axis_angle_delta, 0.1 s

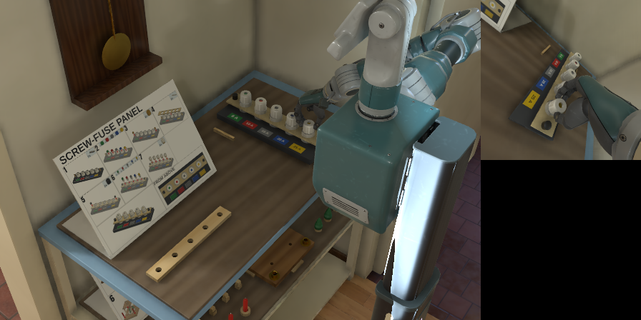R 413 -373 96, 0 0 -100, 100 3 0, 26, tips 11 27 124, 25 67 125, 7 69 125, -10 43 56, -22 42 51. Base. Camera -354 931 1309, 46 -58 -67, -79 -62 0

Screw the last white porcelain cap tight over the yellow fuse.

position: 0.1 -0.2 -0.1; rotation: 0.03 -0.01 -1.00 5.4; gripper: 1.1; thumb: 1.2 3.2 -1.3; index: -0.3 -1.5 -0.5; middle: -0.1 -1.5 -0.5; ring: 0.0 0.0 0.0; little: 0.1 -0.1 0.1
base: 0.0 0.0 0.0
